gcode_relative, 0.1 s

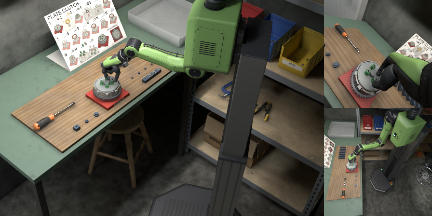R 496 -197 974, 0 0 -100, 99 -13 0, 11, tips 16 29 125, 15 65 125, 6 45 77, -10 40 68. Base. Camera -66 1321 2317, 15 -71 -69, -97 -24 4

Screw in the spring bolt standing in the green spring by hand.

G91 G1 X0.0 Y0.0 Z0.0 A0.0 B0.0 C0.0 S9.3
M100 (thumb) -5.4 2.2 0.0
M100 (index) 4.7 -2.4 0.0
